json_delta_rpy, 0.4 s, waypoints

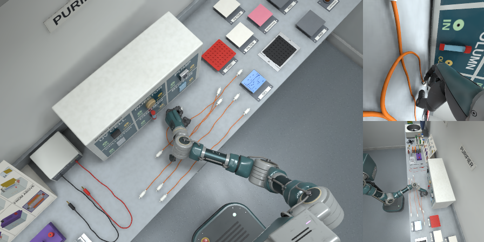R 628 -148 7, 16 -76 -63, 97 23 -2, 16, tips 17 25 106, 17 69 108, 6 44 74, -10 40 66, -21 39 60. Base. Camera 292 161 1483, 20 -19 -96, -66 -76 1

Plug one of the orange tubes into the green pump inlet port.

{"arm": {"position": {"x": 1.0, "y": -0.1, "z": 25.1}, "thumb": {"thumb_x": -0.1, "thumb_y": -0.2, "thumb_z": 0.0}, "index": {"index_x": -0.1, "index_y": -0.2, "index_z": 0.0}, "middle": {"middle_x": 0.0, "middle_y": 0.1, "middle_z": 0.4}, "ring": {"ring_x": -0.1, "ring_y": -0.1, "ring_z": 0.0}, "little": {"little_x": 0.3, "little_y": 0.0, "little_z": 0.0}}, "base": {"forward": 0.1, "left": 0.0, "turn_left": 0.0}}
